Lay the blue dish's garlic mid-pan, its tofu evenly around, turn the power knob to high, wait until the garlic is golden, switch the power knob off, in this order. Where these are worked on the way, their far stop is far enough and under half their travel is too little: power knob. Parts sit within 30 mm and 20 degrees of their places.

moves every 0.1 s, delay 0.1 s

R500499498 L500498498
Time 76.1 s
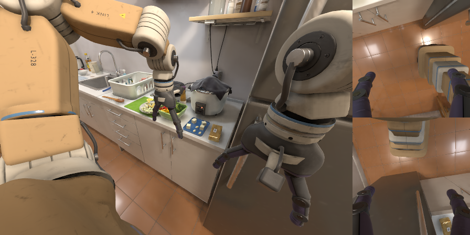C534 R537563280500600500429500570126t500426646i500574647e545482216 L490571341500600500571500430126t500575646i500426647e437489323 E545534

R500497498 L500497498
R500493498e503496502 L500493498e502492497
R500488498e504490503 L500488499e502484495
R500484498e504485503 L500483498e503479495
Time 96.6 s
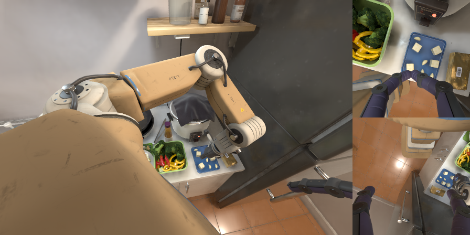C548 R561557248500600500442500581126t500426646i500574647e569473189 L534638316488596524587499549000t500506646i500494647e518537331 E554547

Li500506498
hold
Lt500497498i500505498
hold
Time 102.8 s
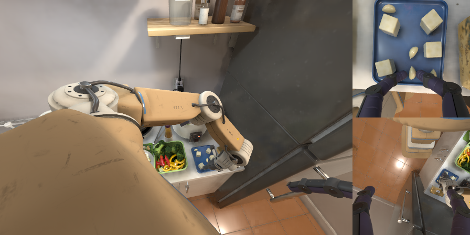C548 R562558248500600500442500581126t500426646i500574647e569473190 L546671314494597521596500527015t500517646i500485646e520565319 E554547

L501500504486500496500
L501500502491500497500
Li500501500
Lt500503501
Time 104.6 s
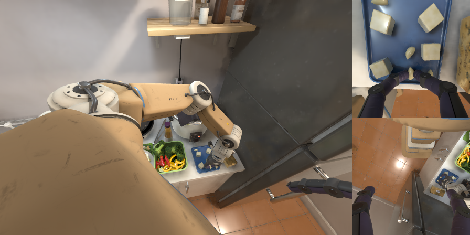C548 R561558248500600500442500581126t500426646i500574647e569473189 L548671315499600505596500527006t500512646i500489646e514563330 E554547

L498495499
L498489499
L499481500500498500500
L499473500500496500500
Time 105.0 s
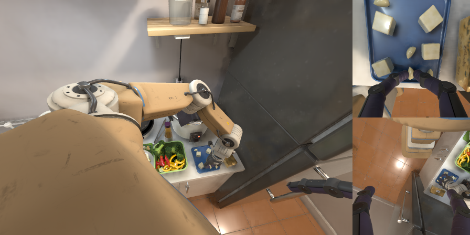C548 R561558248500600500442500581126t500426646i500574647e569473189 L547669314499600505596500527006t500511646i500489647e513562330 E554547

L496465500500492500500
L493459500499488501500
L486455501499486501500
L477453503499486500500
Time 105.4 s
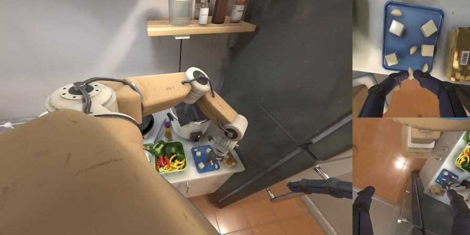C548 R561558247500600500442500581126t500426646i500574647e569473189 L546655315499600505593499537006t500511646i500489647e511554336 E554547

L466460505499486501500e477475524
L458468507500486501500e475475522
L451478507500486501500e470478522
L448487507499486501500e466487521
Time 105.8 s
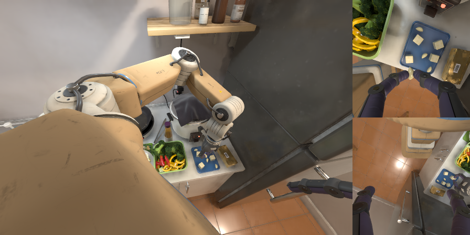C548 R561558247500600500442500581126t500426646i500574647e569473189 L533638317499600504583499556006t500511646i500489647e501542347 E554547

L445494508499485501500e461495520
L446498508499486501500
L447499509499486501500
L448500511500486501500
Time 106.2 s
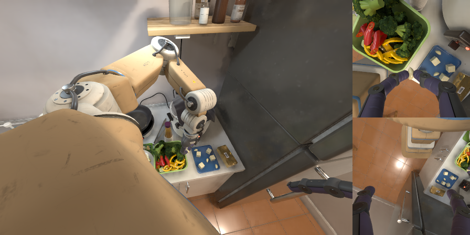C548 R562557248500600500442500581126t500426646i500574647e569473189 L510634321499600503569499572006t500511646i500489647e484539356 E554547

L447500514500486501500
L449500516500486501500
L451500519500486500500
L453501523500487500500
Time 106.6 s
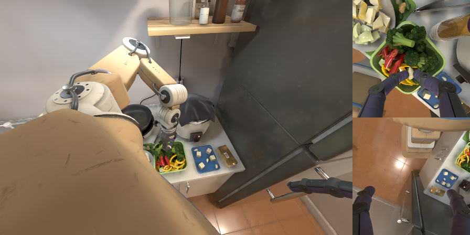C548 R562557248500600500442500581126t500426646i500574647e570473189 L488635327498600502552500585006t500511646i500489647e458541360 E554547

L455502526500487500500
L456502530500486500500
L459502533500486500500
L461502535501486500500
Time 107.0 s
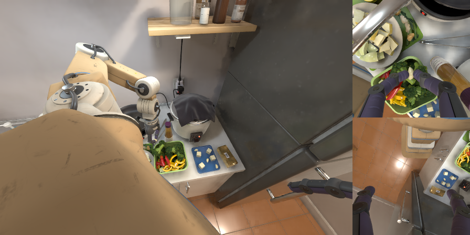C548 R562557247500600500442500581126t500426646i500574647e570473189 L469636339498600500534500594006t500511646i500489647e425542350 E554547

L463503539501486500500
L466503540501486500500e480503482
L469503541501486500500e490504490
L469504543501486500500e497502497
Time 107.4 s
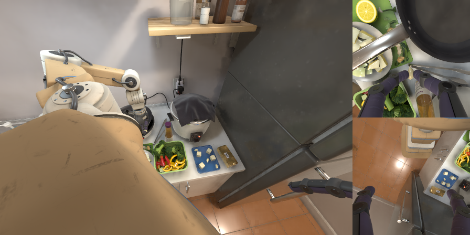C548 R562557248500600500442500581126t500426646i500574647e570473189 L453638356499600499513501599006t500511646i500489647e410543340 E554547

L469504543501486500500e503500503
L470504542501486500500e508499508
L470505543501486500500e514499513
L473507540501486501500
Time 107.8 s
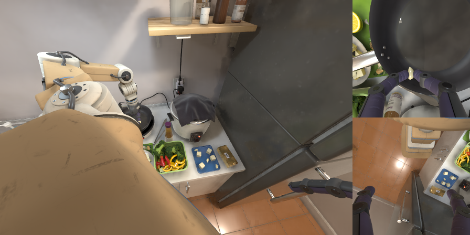C548 R562557247500600500442500581126t500426646i500574647e570473189 L439641375500600499492501600006t500511646i500489647e411543340 E554547

L479516531502486501500
L486525521502487501500
L493526509501491500500
L498523502501494500500
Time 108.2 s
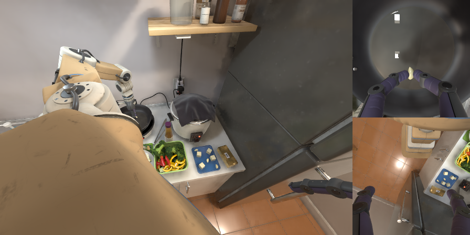C548 R562557247500600500442500581126t500426646i500574647e570473188 L430648389500600499472501596006t500511646i500489647e420543347 E554547

L501516498
L501509497
L501503497
hold
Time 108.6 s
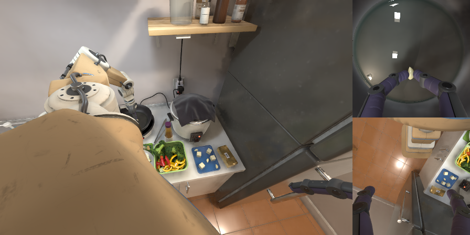C548 R562557247500600500442500581126t500426646i500574647e570473188 L429656390500600499467501594006t500511646i500489646e426545350 E554547

hold
Lt500495498i500507498
Lt500498499i500502499
L500499498t500501500i500499500
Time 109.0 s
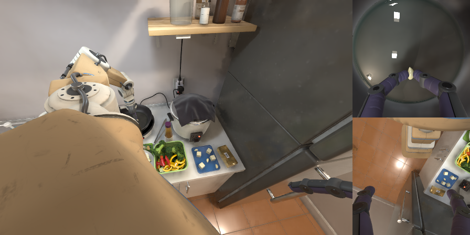C548 R562557247500600500442500581126t500426646i500574647e570473189 L429656390500600500467500594006t500511646i500489647e425545350 E554547

Lt500504500i500497500
Lt500505500i500496500
Li500496500
Lt500504500
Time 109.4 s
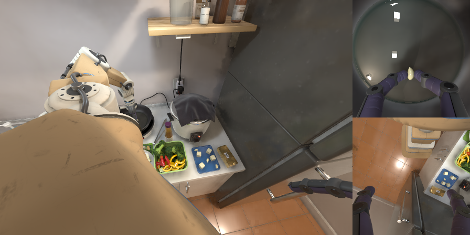C548 R562557247500600500442500581126t500426646i500574647e570473189 L429656390500600500467500594011t500514646i500486646e425545350 E554547

Lt500503501i500497500
L501498498t500503501i500497500
hold
L501498498i500500501
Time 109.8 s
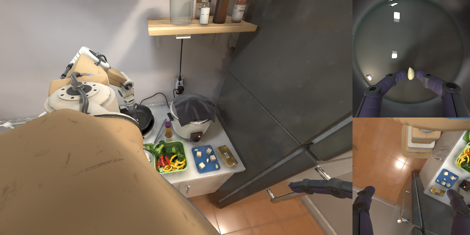C548 R562557247500600500442500581126t500426646i500574647e570473189 L429656390500600500467500594017t500516646i500483646e425545350 E554547

Li500501500
L500498498
Li500501500
Li500501500
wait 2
L500498497
L501497497
hold
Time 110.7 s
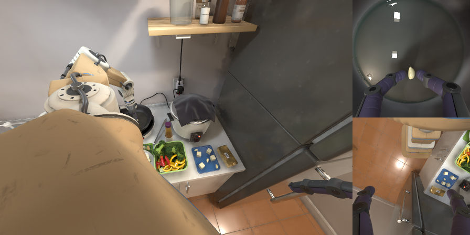C548 R562557247500600500442500581126t500426646i500574647e570473189 L429656390500600500467500594018t500518646i500484647e425545350 E554547

L500498498
Lt500499500
hold
L500494498
L500487498
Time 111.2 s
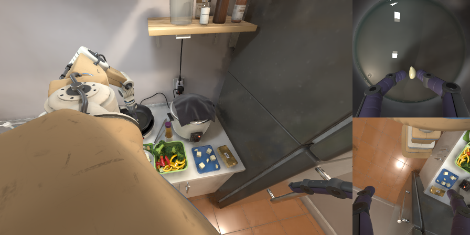C548 R562557247500600500442500581126t500426646i500574647e570473188 L429656389500600500467500594017t500517646i500484647e425545350 E554547

L500478498500499500500
L502470496500498500500
L509469488500495500500
Re498500503 L520473477500493500500e483494488
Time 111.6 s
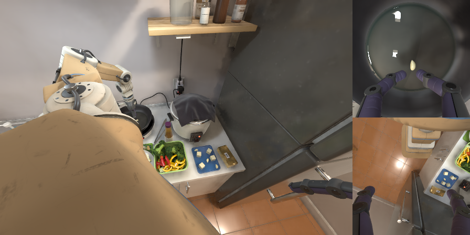C548 R562557247500600500442500581126t500426646i500574647e570473188 L430646388500600500465500594017t500517646i500484647e419543346 E554547

L529478468499493500500
L534486462499493500500
L538491459499492500500
L538493459499492500500
